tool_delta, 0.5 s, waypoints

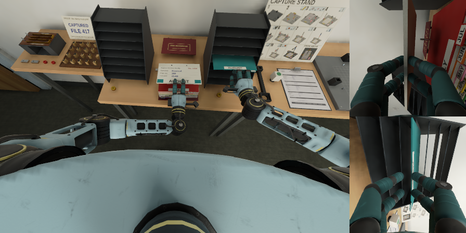R 304 477 423, 4 27 96, 1 -96 27, 13, tips 19 -15 131, 19 14 131, -19 14 131, -19 -14 131. L 20 485 384, 3 -8 100, 0 100 8, 0, tips 19 7 129, 19 -9 131, -19 -9 131, -19 7 129. Base. Head 4 67. Camera 615, 0 92 39, 100 0 0

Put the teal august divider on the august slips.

R503500500500500500501t500500500i500500500m500500500r500501500 L498502501500501500500t500488495i500529481m500528482r500480490 B500500500
